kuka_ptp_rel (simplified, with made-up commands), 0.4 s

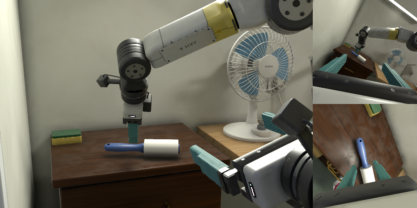R joints -17 70 -2 47 133 -63 11, 844 -81 94, 31 -49 -82, 35 -74 57, 52. L joints 51 31 -5 137 80 84 24, 469 252 232, 71 -70 -7, -65 -69 32, 110. Camera 342 728 396, 46 -86 -23, -88 -47 0

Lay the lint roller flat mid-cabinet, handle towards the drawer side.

R: PTP_REL {A1 1.29, A2 2.33, A3 0.09, A4 -1.60, A5 -0.56, A6 1.21, A7 -0.19}
R: GRIP(37.7)
